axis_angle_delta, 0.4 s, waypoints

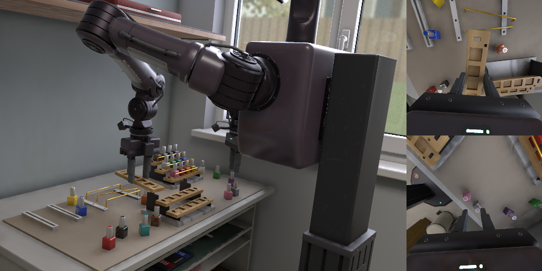R 386 -249 117, 0 0 -100, 87 -48 0, 29. L 450 144 127, 0 0 -100, -7 -100 0, 41. Base. Camera -401 857 470, 64 -75 -18, -74 -66 9

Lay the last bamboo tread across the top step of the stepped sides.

right position: 0.0 0.0 0.0
left position: -0.3 -4.2 1.4; rotation: 0.00 0.01 -1.00 25.6; gripper: 3.5
base: 0.0 0.0 0.0
